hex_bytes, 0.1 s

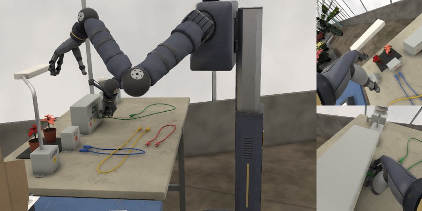R -317 541 1755, -45 89 -6, 15 14 98, 0, tips 14 36 106, 19 56 108, 7 45 62, -10 43 56, -22 42 51. L -343 235 1379, 0 100 0, 96 0 -29, 96, tips 15 12 123, 21 -106 124, 4 -106 125, -13 -107 122, -28 -104 102. Base. Camera 571, -1 27 96, 100 4 0

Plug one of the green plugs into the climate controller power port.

800800800800800800FFF800800800800800800800800800800800800800800800800800800800800800000800800800800800800800800800800800800800800800800800800
